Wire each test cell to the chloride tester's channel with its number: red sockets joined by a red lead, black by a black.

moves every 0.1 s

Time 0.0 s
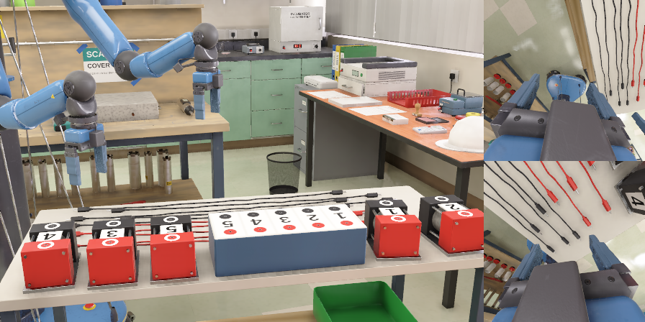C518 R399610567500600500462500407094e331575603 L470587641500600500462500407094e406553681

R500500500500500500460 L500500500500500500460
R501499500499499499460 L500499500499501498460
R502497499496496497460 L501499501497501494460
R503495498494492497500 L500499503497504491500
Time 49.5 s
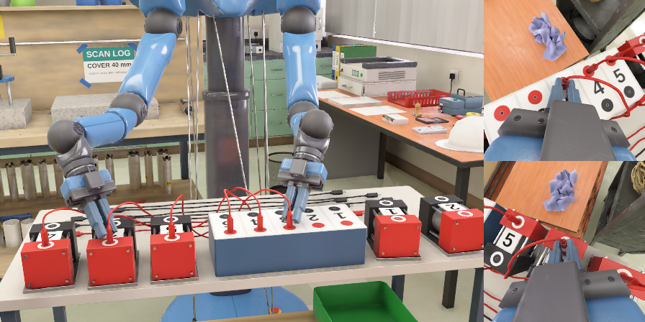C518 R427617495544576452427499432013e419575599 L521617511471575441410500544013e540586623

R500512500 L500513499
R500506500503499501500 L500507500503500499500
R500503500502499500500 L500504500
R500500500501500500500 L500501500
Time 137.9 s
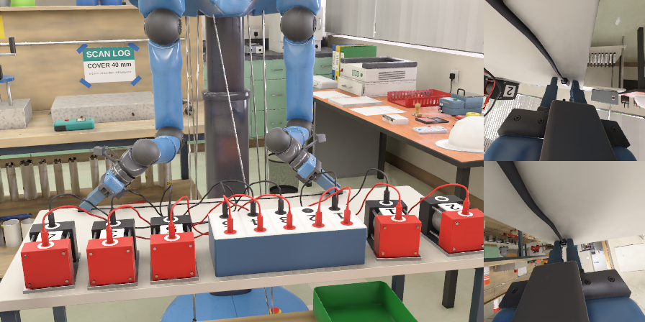C518 R385640591424564488515500401013e436614676 L566640618575564487516500599028e546613701

hold
L500501499500500500500
hold
hold
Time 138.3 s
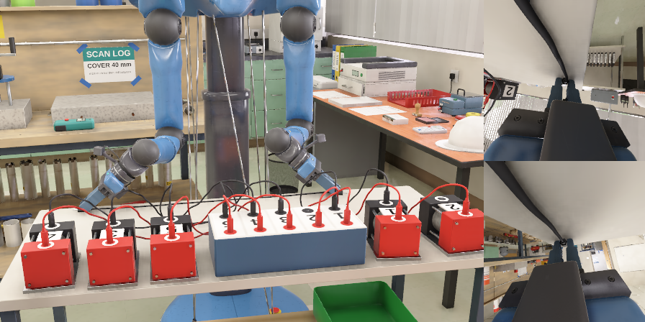C518 R385640591424564488515500401013e436614676 L566640618576564488516500599013e546613701

hold
R501495500 L500495500
R503484501500500499500 L499485500499500501500
R509471501498501495500 L500473499496500504500
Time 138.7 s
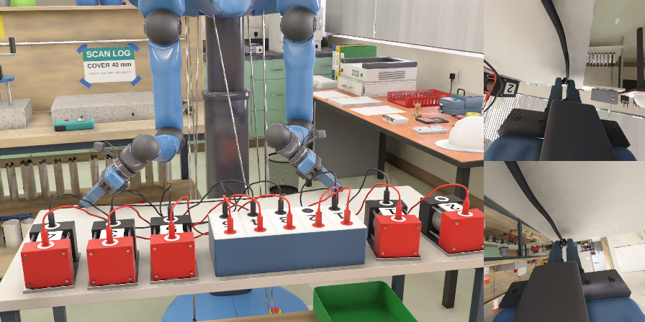C518 R386635591425566488515499401013e436614676 L566636618575565487516502599013e546613701

R519461499494503489500 L501464497492499509500
R528458496490502487500 L504461494489499511500
R536460492488499488500 L508461490487499511500
R541465487486496490500 L512463486487497511500
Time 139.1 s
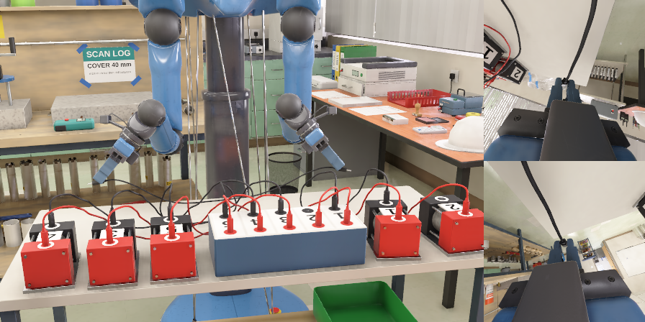C518 R400617588438575476513480403013e435614671 L568619615563574476512521597013e544613699

R543470485485495490500 L515467482487496511500
R544474484485496489500 L517471480487495510500
R545478483486497488500 L518474480487494510500
R546481483487498486500 L519478479488494510500
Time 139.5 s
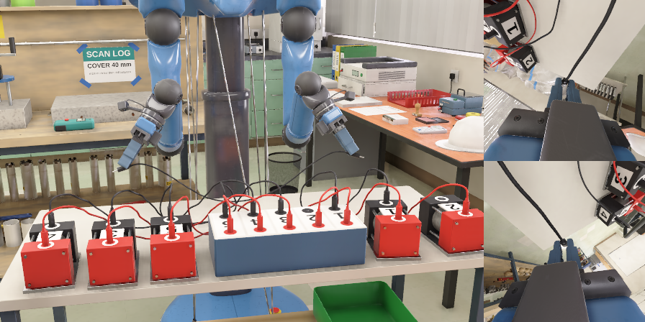C518 R419607581452576457513457411013e436614667 L576606606552578466499540592013e542614687

R545483484488499485500 L519481479488493511500
R544486485490501484500 L519484479489493511500
R543488485491501483500 L519487479490493511500
R542490485493502482500 L519488479490493512500
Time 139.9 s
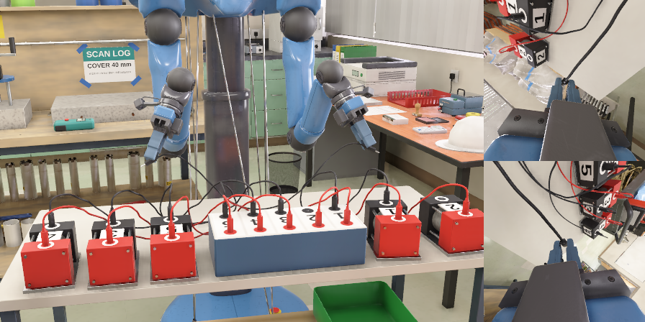C518 R439600574471578445500442418013e439613660 L584600596542581458481553583013e546612673

R542491485494502481500 L518489479490493513500
R542491485495502481500 L518491479490493513500
R542492486497502481500 L519492478491493513500
R543493486498503481500 L520493478492493513500
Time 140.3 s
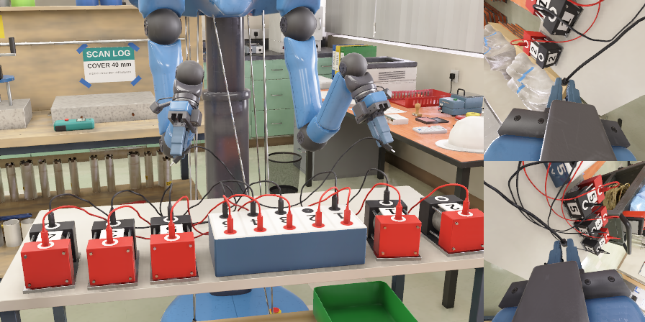C518 R457597567491580441479440423013e443611651 L592596586530582451461557572013e553610663

R544494485499503481500 L520495478493493514500
R545495484501503482500 L519497477493494515500
R547496484503503482500 L519498477494494515500
R550496483504503482500 L519499477496494516500
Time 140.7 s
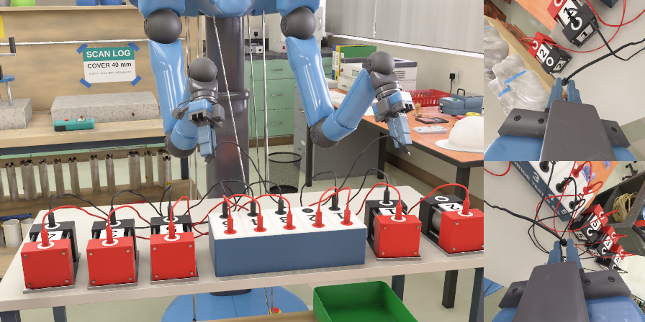C518 R478595560510581442460450423013e449608643 L601595576516583446441552562013e562605655

R552498482506504483500 L519500477498494516500
R552500482509504485500 L519502478499495516500
R552502482510504488500 L518505479500496516500
R551504482511505490500 L516506480502496516500
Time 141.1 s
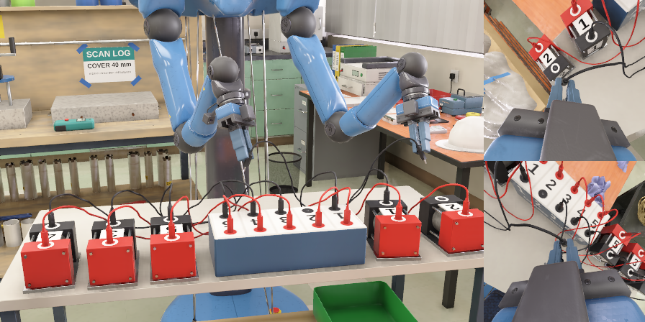C518 R501595551524584452446471421013e457601632 L609596566498585447426535557013e572598647

R550506482512505491500 L514507481503496517500
R549509480510506491500 L513509482502495517500
R548513479507507490500 L512511483501495516500
R542515480503507488500 L510512484499495515500
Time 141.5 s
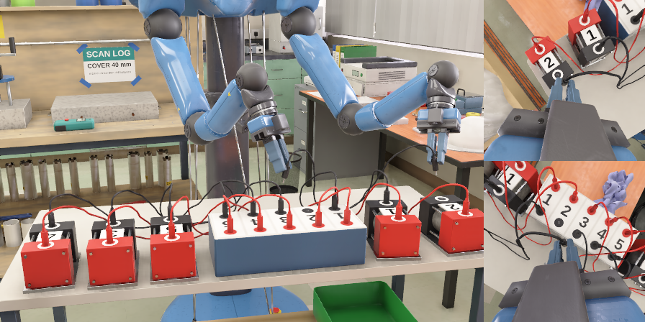C518 R523600542533586461435490424013e467592622 L615601557480584449416512553013e580591642

R533515482499507487500 L508512486497494513500
R522514485496506487500 L505512489497494511500
R513514489496505489500 L504511491496495508500
R507513492497503493500 L502510493497496505500
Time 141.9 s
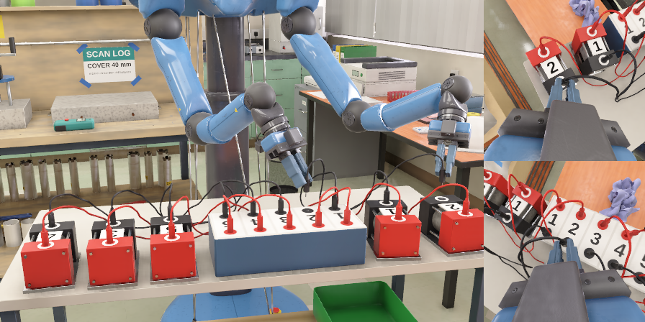C518 R532606536543578455428500430013e467593623 L617607552472577443411501545013e584589641

R503512495498501497500 L501510496
R501509497499501499500 L500508497499500501500
R500506498 L500506499
R500503500 L500503500
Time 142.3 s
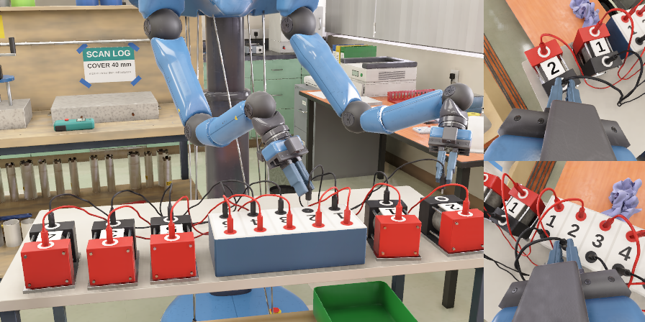C518 R533610534544577453427500431013e466594624 L617610551471576442411500545013e583589642

R499502501 L500501501
L500500501
L500500500
hold
hold
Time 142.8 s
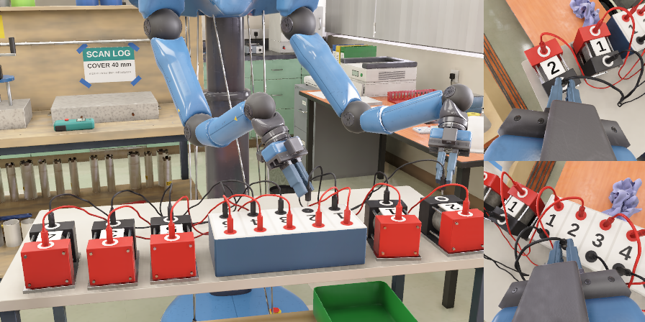C518 R533610534544577453427500431013e466594625 L617610551471576442411500545013e583589642

hold
R500503499500500499500 L500502499501500501500
R499506498 L499505498
R499507499 L499506499
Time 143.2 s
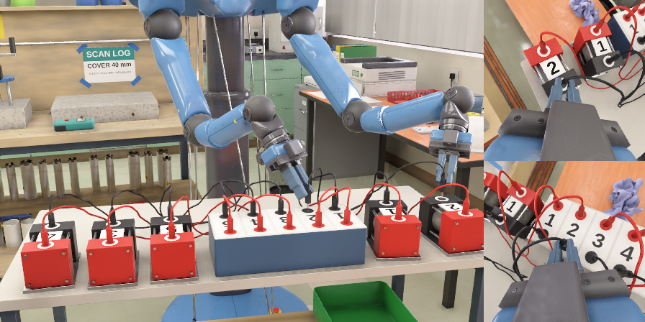C518 R532612534545576453427500431013e466594625 L617612551470577443411499545013e584589642

R500506500 L500507500
R500506500 L500507501
R500506500 L500506501
hold
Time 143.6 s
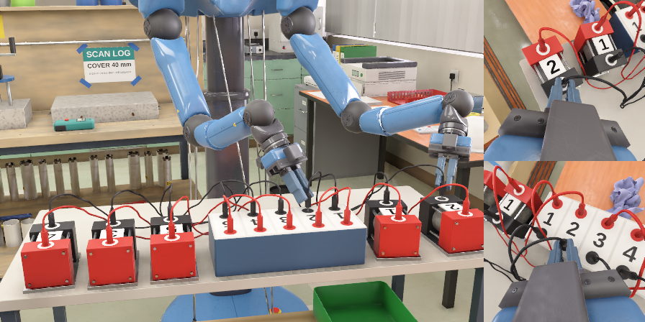C518 R532614534545576453427500431013e465595625 L617614551470576442411499545013e583589642

R500503500
R500503500
hold
R500503500 L500504500
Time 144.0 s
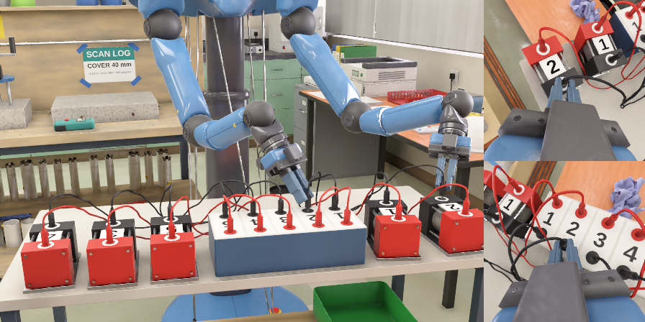C518 R533614534545576453427500431013e465595625 L617614551470576442411499545013e583589642

R500508500501500501500 L500509500
R500514500502500502500 L500515500502500500500
R500516499 L499517499503500499500
R501520499503500503500 L499521499504500499500
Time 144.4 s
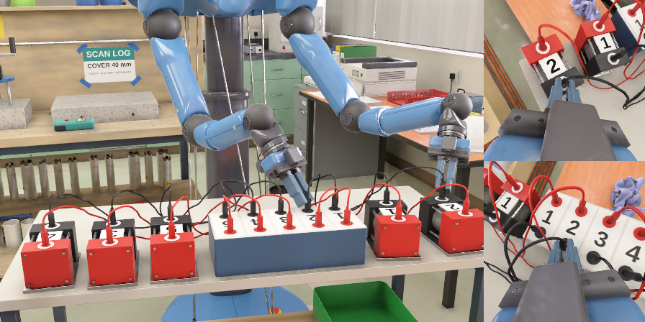C518 R533617534545576453427500431013e465595626 L617616551472576442410500545013e583590642

R501520499 L499522499505500500500
R501520499 L499520499
hold
L499517499
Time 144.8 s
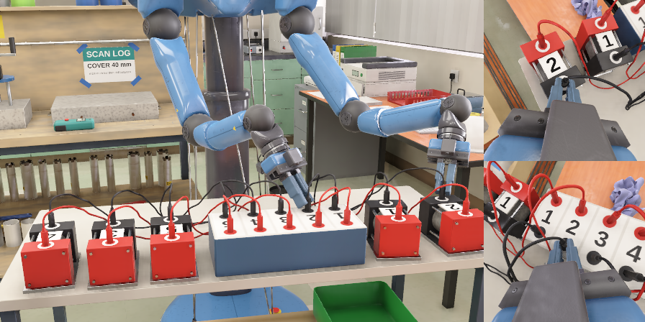C518 R533617534545575452427500431013e465595626 L617617551472576442410501544013e583590642

R500513499 L499511499504500501500
R500507499503500502500 L499505499503500501500
R500503500502500501500 L499501500502500501500
R500500500 L499499500501500501500
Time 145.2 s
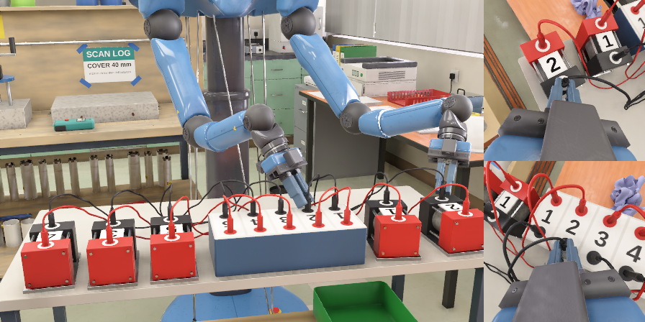C518 R533617534545576453427500431013e465595626 L617617551471577443410499544013e583590642

L499498500
hold
hold
R500500500500500500511 L499498500500501500511
hold
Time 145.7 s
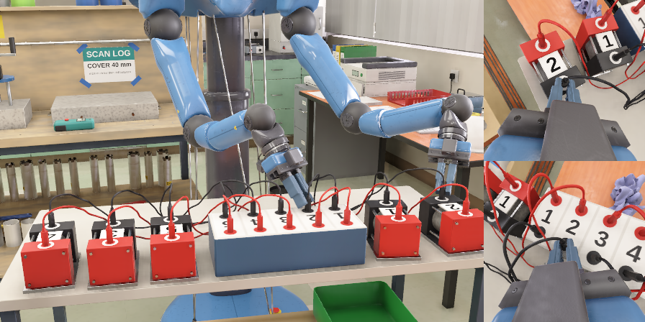C518 R533617534544577454427500431013e465595626 L617617551471577444410499544013e583590642

hold
hold
hold
hold
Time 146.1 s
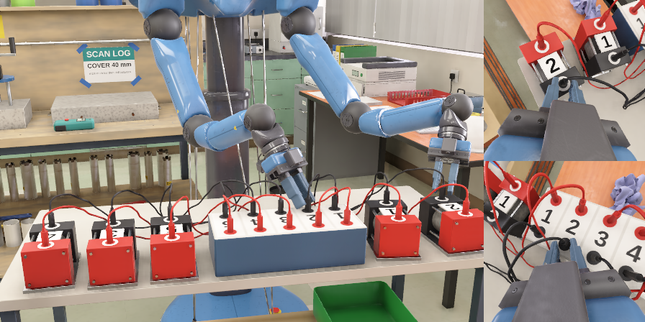C518 R532617534544577454427500431024e465595626 L617617550471577444411499545024e583590642

R498496502 L502497503
R494490506 L504491508
R489481511 L506481513
R486471514 L509471518
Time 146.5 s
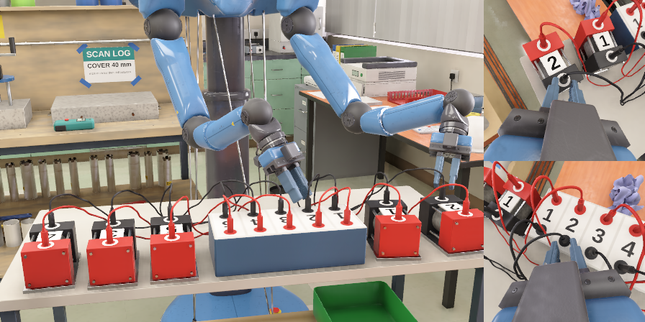C518 R530612536544577454427500431024e464596627 L618612553470577444411499545024e584590643

R485462515 L510461520
R486453515 L508453518
R489449512 L507449514
R493450507 L505451509
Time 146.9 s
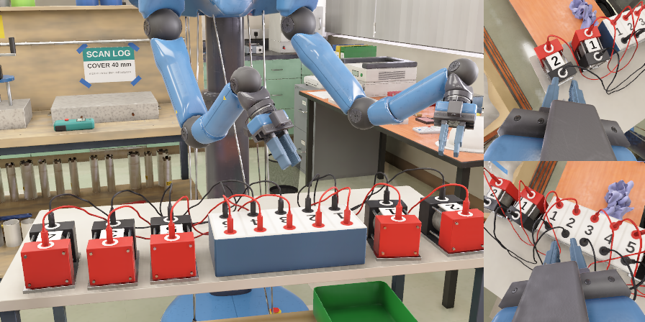C518 R524593543544576453427500431024e464595625 L622593561471577443411499545024e589586643

R496463504 L503463505
R498483501 L501483502
R499496500
hold
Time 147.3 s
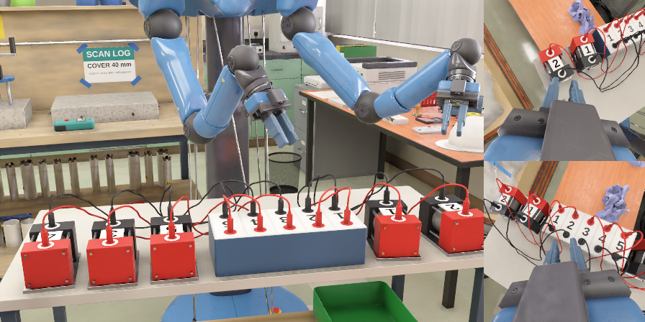C518 R523583544544577454427500431024e466592622 L623583563471577444411499545024e592582641

hold
hold
hold
hold
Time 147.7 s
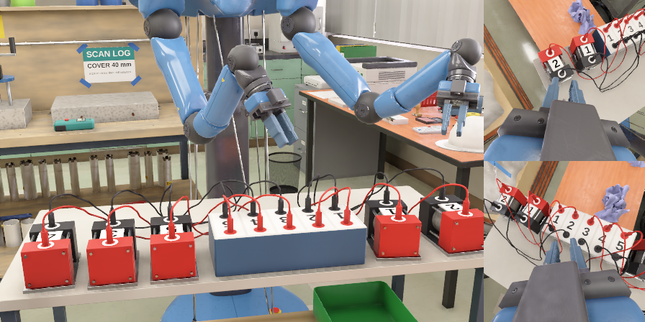C518 R523583544544577454427500431024e466592622 L623583563470577444411499545024e592582641

hold
hold
hold
hold
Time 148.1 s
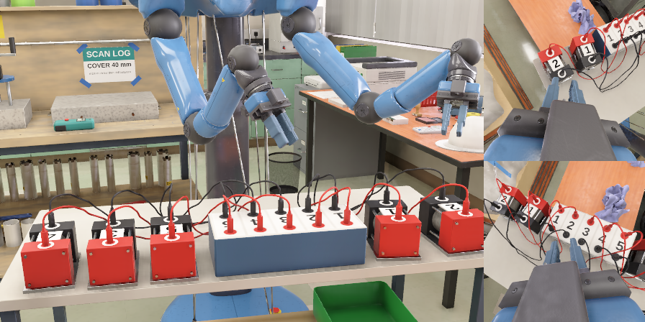C518 R523583544544577454427500431024e466592622 L623583562470577444411499545024e592582641

done
